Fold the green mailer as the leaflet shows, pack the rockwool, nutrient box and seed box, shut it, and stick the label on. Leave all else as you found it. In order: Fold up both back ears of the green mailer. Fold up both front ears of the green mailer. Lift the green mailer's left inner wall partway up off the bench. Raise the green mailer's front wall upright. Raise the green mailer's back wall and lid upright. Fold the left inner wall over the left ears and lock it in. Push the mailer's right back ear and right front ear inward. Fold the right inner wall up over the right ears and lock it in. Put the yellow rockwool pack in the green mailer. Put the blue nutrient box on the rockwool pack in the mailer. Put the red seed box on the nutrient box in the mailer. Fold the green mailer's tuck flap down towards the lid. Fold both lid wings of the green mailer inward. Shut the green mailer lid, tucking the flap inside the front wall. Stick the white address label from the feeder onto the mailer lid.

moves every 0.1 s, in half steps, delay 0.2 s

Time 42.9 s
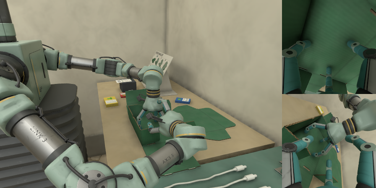C521 R517584409475518595580449531096t500445647i549528646m451528646e472576316 L510607431499600499525501597107t500562646i553469647m446469646e460547481

Rt500496500 L495396509502500499500i498499500m500501500
L482382506500498500500
L462388497500498500500
L431426480
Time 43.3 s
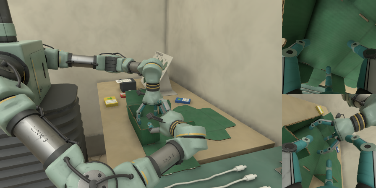C521 R517584409475518595580449531096t500444647i549528646m451528646e472576316 L510596433500600500525500597108t500562646i555469647m448468647e461538483

L410478466
L431538463e496548501
Rt500496499 L469578466
L504594479
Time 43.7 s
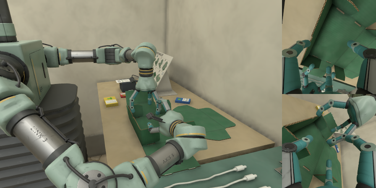C521 R517583409475518595580449531097t500444647i549528646m451528646e472576316 L499585429500600500525500597107t500562646i554469647m447469647e460535487

L517590489
L518576501
L515562503
L509546505
